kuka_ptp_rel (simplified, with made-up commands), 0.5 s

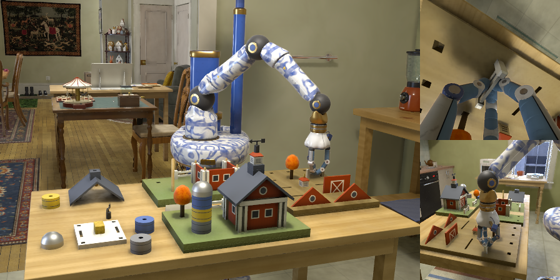R joints -58 44 0 89 0 47 37, 337 443 24, 0 0 -100, 93 36 0, 1, tips 0 -8 146, 6 6 147, -7 7 147. Torso joints 512. Base. Camera 2021 96 488, -98 -3 -21, -3 100 2

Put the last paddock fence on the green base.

PTP_REL {A1 0.17, A2 -3.62, A3 0.05, A4 -0.23, A5 -0.05, A6 3.84, A7 -0.08}
GRIP(1.5)
